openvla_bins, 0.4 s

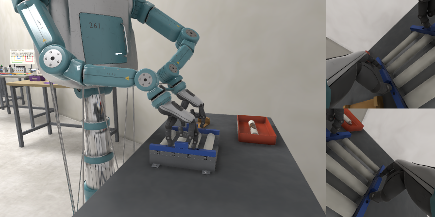R 58 108 724, 0 98 22, 96 6 -27, 39, tips 16 10 124, 15 83 126, 6 44 69. L 115 60 913, 0 98 22, -96 -6 28, 37, tips 15 -11 124, 15 -83 125, 7 -44 69. Base. Camera 359, 0 -97 -24

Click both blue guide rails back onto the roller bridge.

128 120 126 128 128 128 102 128 129 128 128 128 128 128 127 131 128 121 126 128 128 128 102 128 128 128 128 128 128 128 128 130 128 128 128
